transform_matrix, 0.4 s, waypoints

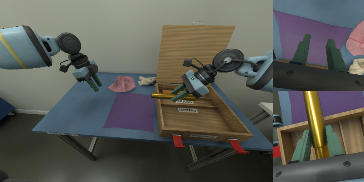R 515 -138 153, 0 58 -81, 100 0 0, 27. L 554 238 153, 0 -26 -97, 100 -1 0, 30. Base. Head 5 42. Camera 207 7 451, 74 6 -67, 9 -100 0
right matrix: 0.004 1.000 0.003 0.515 0.814 -0.005 0.581 -0.138 0.581 0.000 -0.814 0.153; gripper: 0.027
left matrix: 0.013 1.000 -0.005 0.554 0.965 -0.014 -0.260 0.238 -0.260 -0.001 -0.965 0.153; gripper: 0.030
base: 0.000 0.000 0.000
head: 0.086 0.732

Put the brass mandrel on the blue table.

right matrix: 0.003 1.000 0.003 0.557 0.813 -0.004 0.583 0.009 0.583 0.001 -0.813 0.148; gripper: 0.001
left matrix: 0.008 1.000 -0.005 0.594 0.971 -0.009 -0.237 0.222 -0.237 -0.003 -0.972 0.138
head: 0.084 0.732
